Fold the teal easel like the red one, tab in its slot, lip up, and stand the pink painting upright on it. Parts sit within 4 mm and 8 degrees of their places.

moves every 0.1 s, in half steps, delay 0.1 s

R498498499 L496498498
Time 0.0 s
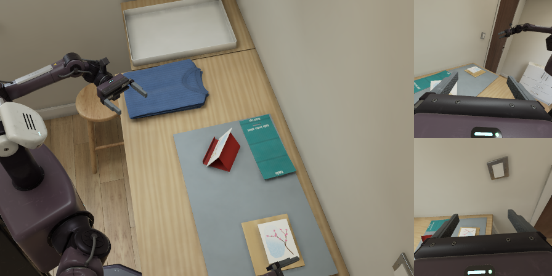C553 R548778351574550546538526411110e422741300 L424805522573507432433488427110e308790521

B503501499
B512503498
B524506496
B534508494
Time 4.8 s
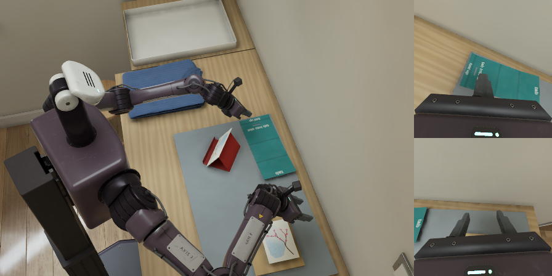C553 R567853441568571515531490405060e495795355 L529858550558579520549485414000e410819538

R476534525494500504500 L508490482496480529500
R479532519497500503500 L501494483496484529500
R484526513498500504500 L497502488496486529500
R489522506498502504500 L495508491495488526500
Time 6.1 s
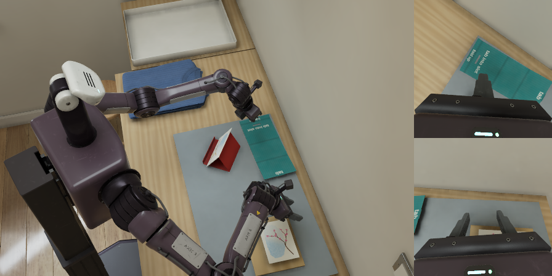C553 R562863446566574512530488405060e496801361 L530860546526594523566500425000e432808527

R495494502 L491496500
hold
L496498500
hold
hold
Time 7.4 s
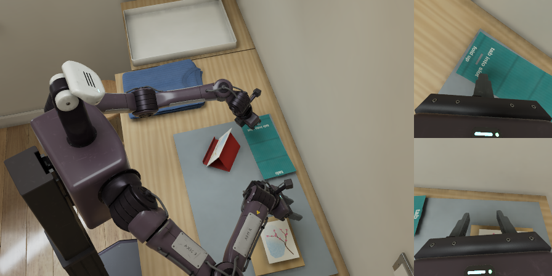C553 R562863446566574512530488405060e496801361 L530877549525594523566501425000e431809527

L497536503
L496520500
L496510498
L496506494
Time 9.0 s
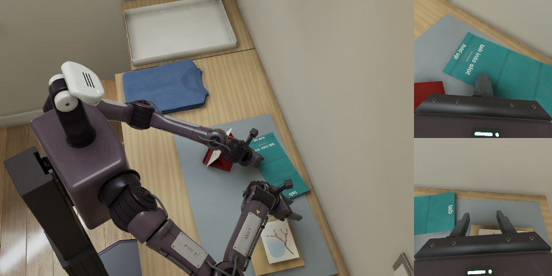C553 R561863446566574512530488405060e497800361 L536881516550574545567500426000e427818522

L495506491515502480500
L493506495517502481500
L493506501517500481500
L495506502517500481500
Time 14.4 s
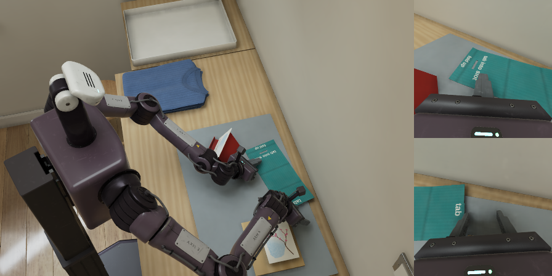C553 R569880450556580520545491411060e498804367 L536881511566549557565500424000e431812523

R494494513
R494486515504500502500
R493476517507500503500
R489466519511498505500
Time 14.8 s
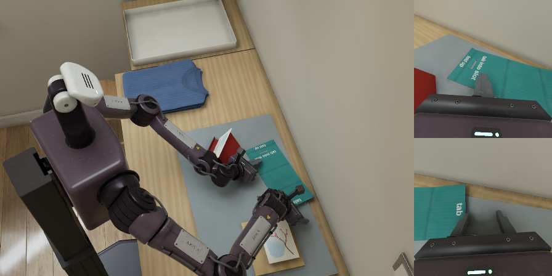C553 R569878451556580520544492410059e499804368 L536881511567547557566499425000e432812521

R487458525517498507500
R483458534519498511500
R479462543519498511500
R475470552519498511500
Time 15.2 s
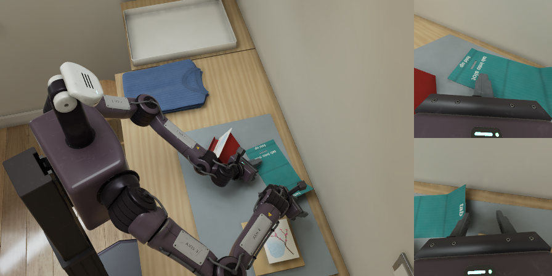C553 R567869456552580530544505410059e499802366 L536881511567547558566499425000e432812522

R472478560519500511500
R475482559515500506500
R477490549509500504500 L493518501
R484506532
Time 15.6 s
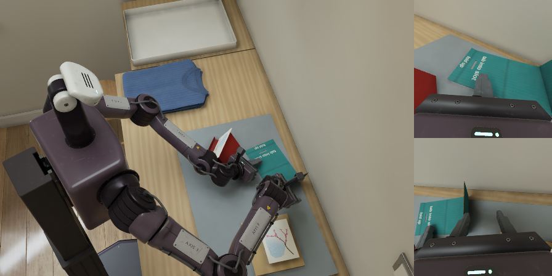C553 R562865467547579540544518412060e499804369 L536881511567547558566499425000e432812522

R492522514
R498540506
R500548500
R498542499
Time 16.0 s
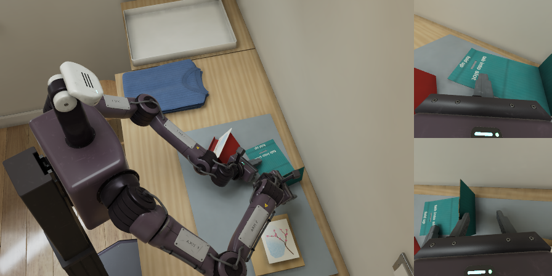C553 R560870471546579541543520412060e499807372 L536881511567547558566499425000e432812521

R497526501500498500500
R495492511498496504500
R493460521497494507500
R491446531496492509500
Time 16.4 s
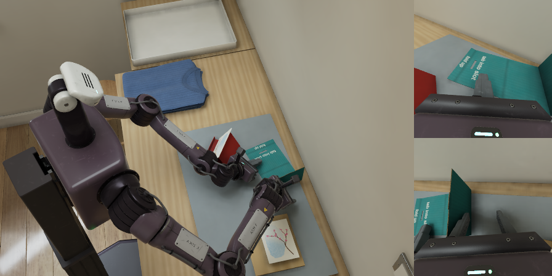C553 R559875472545579541544520413060e498808373 L536881511567547558566499425000e432812521

R486450537496490509500
R483458545499490508500
R481466549499492508500
R480474552496492509500
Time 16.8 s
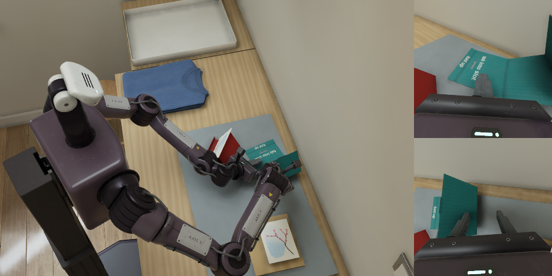C553 R556864481535583543550522416060e503807382 L536881511567547558566499425000e432812521

R479482558496492509500
R476492560497492507500
R477498558497492507500
R478506556499490508500
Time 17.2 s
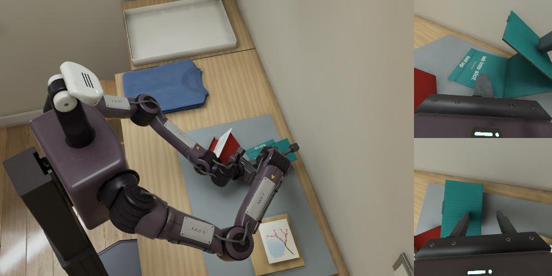C553 R551860493527586543553523419060e505806396 L536881511567547558566499425000e432812521

R478514556499490508500
R475524552499492508500
R476528551499492508500
R478534545498490510500
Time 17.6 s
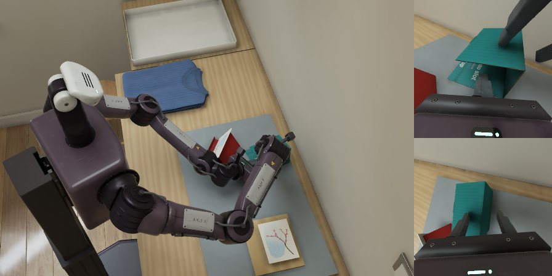C553 R547863504519588543557526422060e505806405 L536881511567547558566499425000e432812521

R479532539499490508500
R486518522500494504500
R495506507
hold
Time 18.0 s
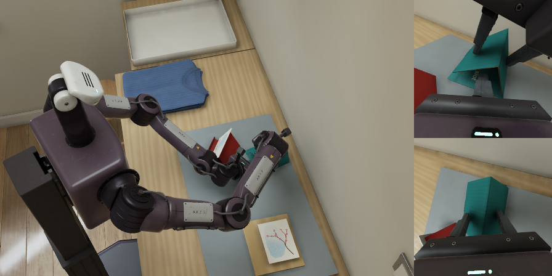C553 R543869512511589544560529426060e504806414 L536881511567547558566499425000e432812521

R500500500500500500490
R500500500500500500490
R499500502500500500469
hold
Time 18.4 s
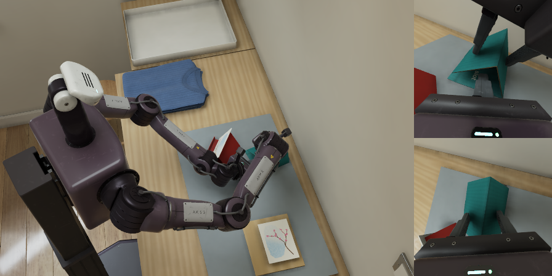C553 R543869512511589544560529426058e504806414 L536881511567547558566499425000e432812521

hold
hold
hold
hold
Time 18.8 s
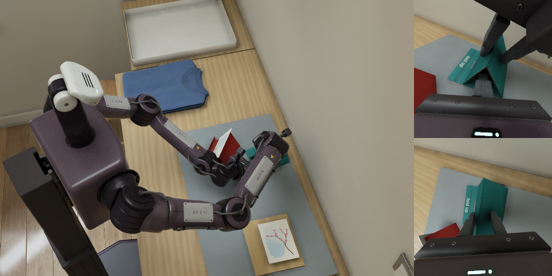C553 R543869511511589543560529426034e504806414 L536881511567547558566499425000e432812521

hold
R498500499
R500500496
R502502494
R503502493
R501502498
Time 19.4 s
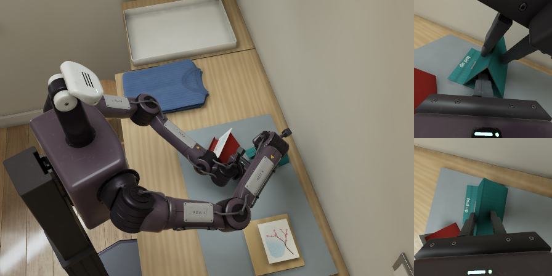C553 R543869511511589544560529426033e504806413 L536881511567547558566499425000e432812521

R497504503498500499527
hold
hold
hold
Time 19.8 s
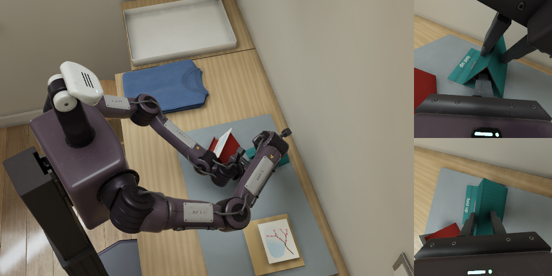C553 R543869511511589544560529425034e504806413 L536881511567547558566499425000e432812521

hold
hold
hold
hold
hold
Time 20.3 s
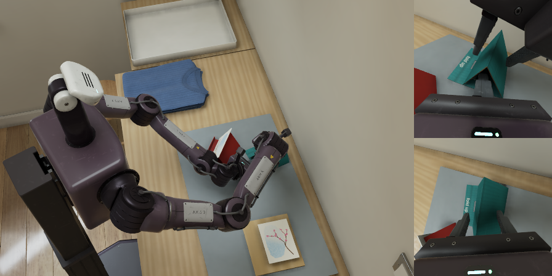C553 R543870511511589543560529426060e504806413 L536881511567547558566499425000e432812521

R499500502
R501502503
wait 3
R497488501500500500460
R497476501500500500460
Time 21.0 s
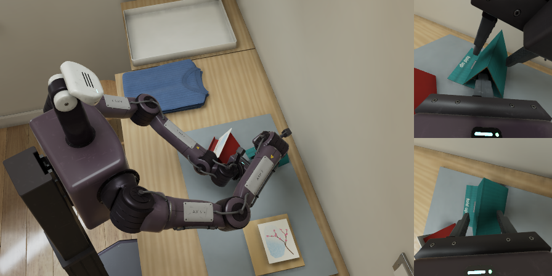C553 R543870512511589543560529426060e504806414 L536881511567547558566499425000e432812521

R495454511498502499460
R490440524492506499500
R475464542486512496500
R461502555482518492460
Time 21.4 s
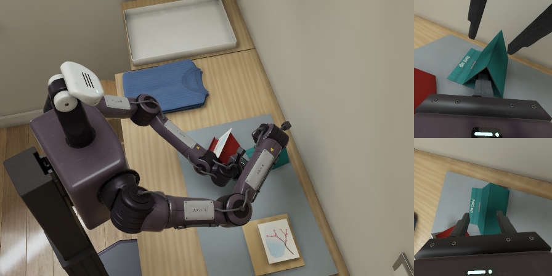C553 R542860515513591540558525423046e505801421 L536881511567547558566499425000e432812521

R456528557480520491461
R459538554482518492500
R467544540485516494500
R479542528488514493500
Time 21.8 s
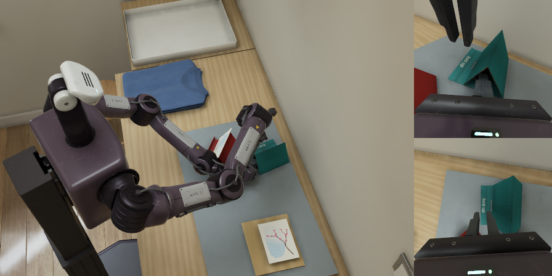C553 R533866527523594524548511413001e497799439 L536881511567547558566499425000e432812521

R490542518490512493500
R494540513492510494500
R496540509495506496500
R495538507
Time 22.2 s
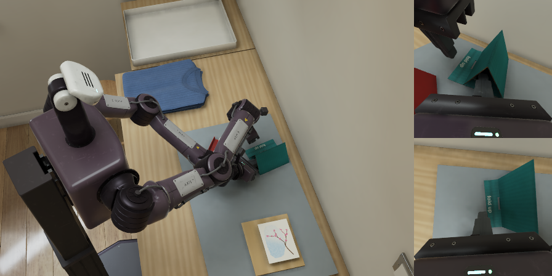C553 R530876531529595515540502408000e489798449 L536881511567547558566499425000e432812521

R497530501
R500520496
R504512491
R505504489
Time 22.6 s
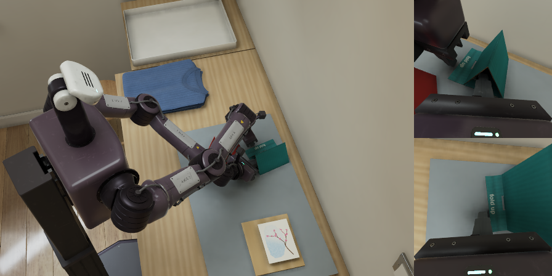C553 R530881532529594514540502408000e487799450 L536881511567547558566499425000e432812521

R503494488
R503488488
R505488485
R506488481
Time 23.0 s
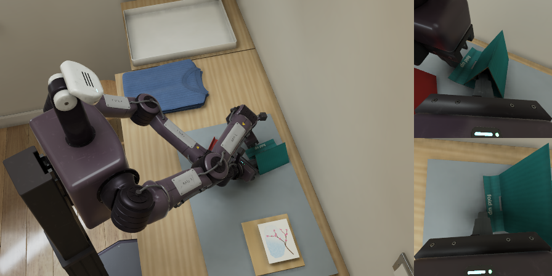C553 R531881530529594515540502408000e490800446 L536881511567547558566499425000e432812522

R510492476
R512496472
R511504474
R507510479
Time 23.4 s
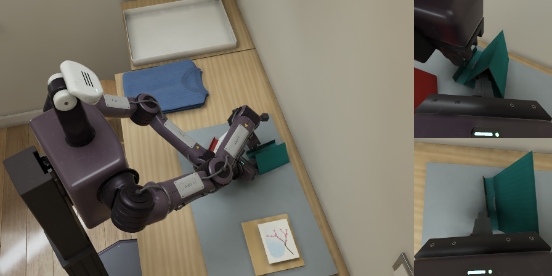C553 R533879526529594515540502408000e493801442 L536881511567547558566499425000e432812521

R505514483
R503514488
R501510494
R498504499
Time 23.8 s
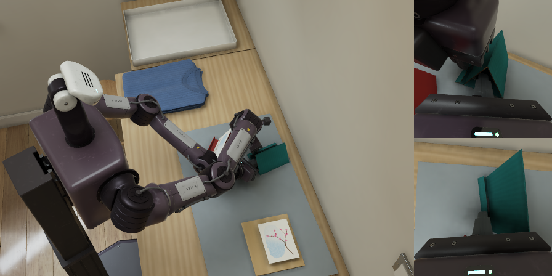C553 R534881524530594515540502408000e494802440 L536881511567547557566499425000e432812521

R494490508
R489476519
R485470530
R481470533
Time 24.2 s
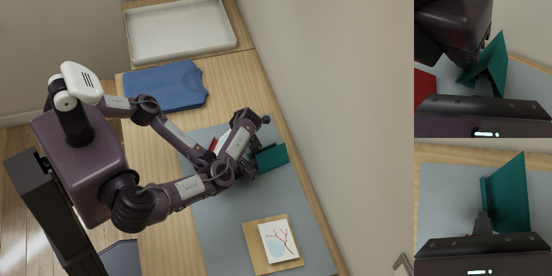C553 R533878526529594515540502408000e493801443 L536881511567547558566499425000e432812521

R488480523
R495492507
hold
hold
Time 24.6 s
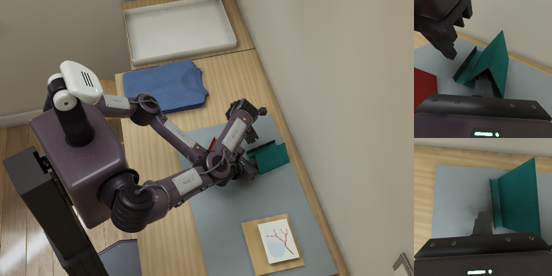C553 R530874531529594515540502408000e491798447 L536881511567547557566499425000e432812521

hold
hold
R500498500 L495504502498502504500
R501492498 L494492499500500500500
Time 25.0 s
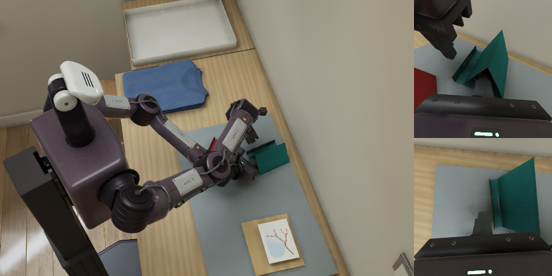C553 R531874531529594515540502408000e491798447 L536881511567547557566499425000e431812522

R499482497 L485482489
R497468497 L471472476498500499500
R495454496 L456466466
R497446497500498500500 L452464460498500499524
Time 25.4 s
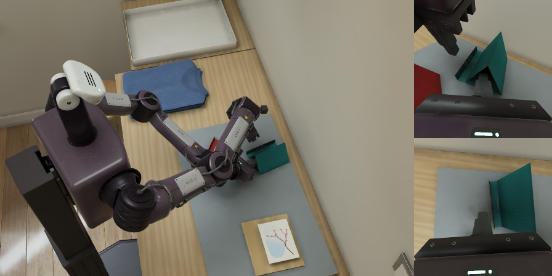C553 R531869531529594515540502408000e492796446 L531877508567548557565498424000e430810527

R502456494506490501500 L466470468489502500500
R510470487511478500500 L485476480481506498500
R524484471513472499500e537524431 L494482484475508498500
R533490460514470497540 L495486481473508497500e463524521
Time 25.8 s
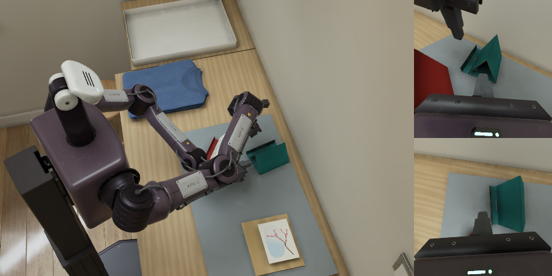C553 R532861530528594521548506412000e497796441 L525871502569551552564492423000e427810532

R539498445514468497540 L496488479474508495500
R542502433515468496540 L498492480474508495500
R544504423515468496540 L498494480473508497500
R542506418515468496540 L496496479473508497500
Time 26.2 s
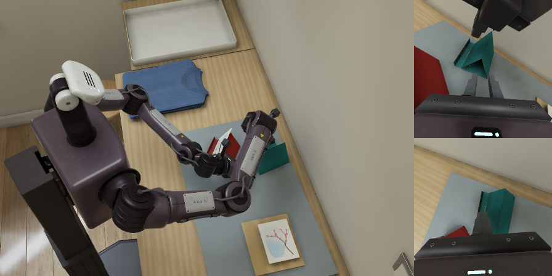C553 R542861516523589539570513429001e506802413 L525869497573559534558472423024e417816536

R538506412513470495540 L495496481474508495500
R531506409511472494540 L495496481476508496500
R525504408511472494540 L495496482477506497500
R521502407511474494540 L495498482477506497500
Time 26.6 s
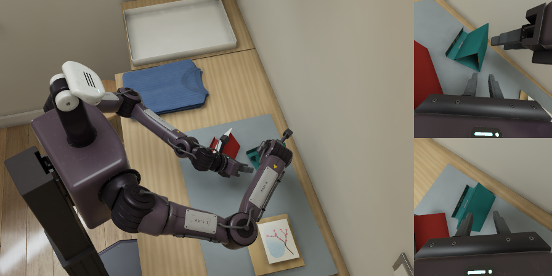C553 R550862499517584551583516446052e507803395 L525868493576562519553458427024e412820537

R517498405511476494540 L495498482477508497500
R512498403511476494529 L493496482477508497500
R505498402511476494500 L492496483479506498500
R501496402512476492500 L492496483480506496500
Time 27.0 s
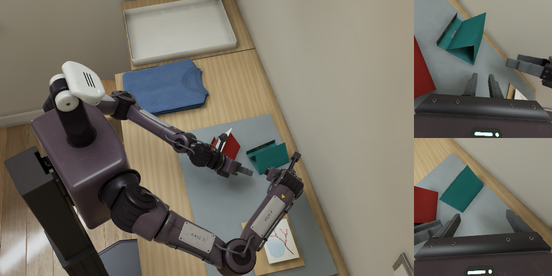C553 R555862475509578562593515467110e503798370 L524867489578562502548443434024e405824537

R497494401510476491500 L490494483480506496500
R493492401510478491500 L490496483479506498500
R486492402509478493500 L490494483479506498500
R481494402509478493500 L489494484482506497500
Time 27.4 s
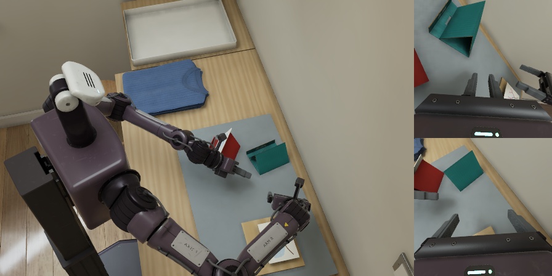C553 R554861452502572569598511486110e497790355 L522867485579560489544432441024e401825537

R479494404512476492500 L489494484482506497500
R473496406512474492500 L487492484480506496500
R471502416510474491500 L487492484478508495500
R470508433510476491500 L490492487480508496500
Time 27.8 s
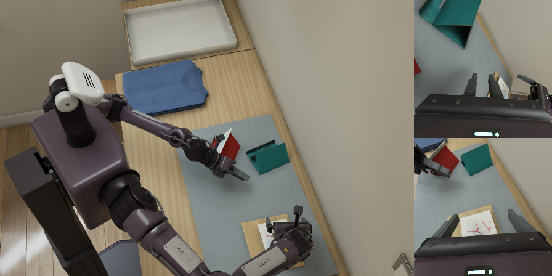C553 R550860434494567574600506503110e492783347 L520866481580556479540424449024e398826537

R477512462509482495500 L494494493486504498500
R489512486505488498500 L497496497492502499500
R494506499501494498500 L498498499496502498500
hold
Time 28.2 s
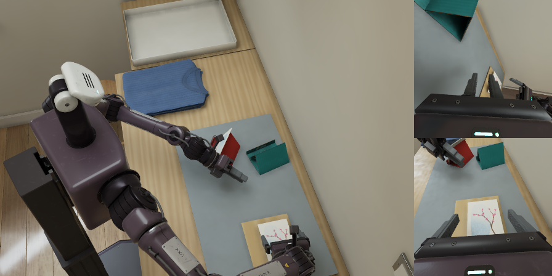C553 R546863424486563577598501517110e490782345 L519864479580551469536418457024e396827538

hold
hold
hold
hold
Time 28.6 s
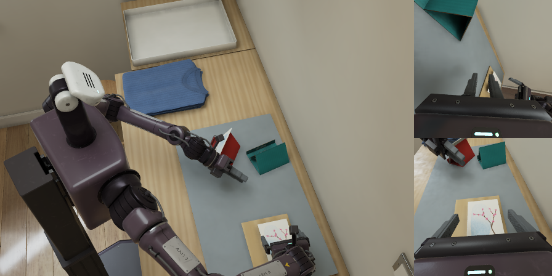C553 R546863424486563576598500518110e490782345 L519864479580551469536417457024e396827538

hold
R496498500 L499500502
hold
hold
hold
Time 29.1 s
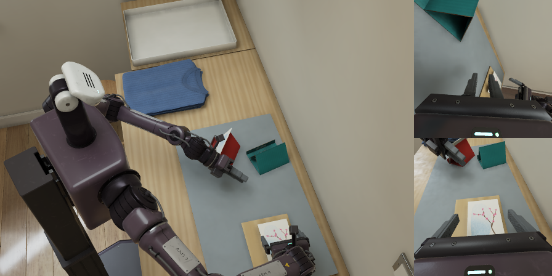C553 R546863424486563576598500518110e490782345 L520865479580551469536417457024e396827538

R497504503
R495512507
R494524515500498500500
R493534517
R495540517501498498500
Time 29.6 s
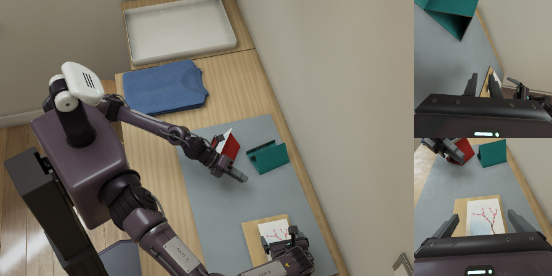C553 R545867426485563576598501519110e492785347 L520865479580551469536417457024e396827538

R494540513
R496534505
R496526500
R497518501500500500500
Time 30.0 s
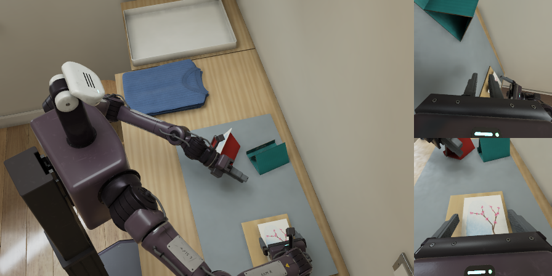C553 R545876428485563576598500520110e493790350 L520865479580551469536417457024e396827538

R498510499
R497504501
hold
hold
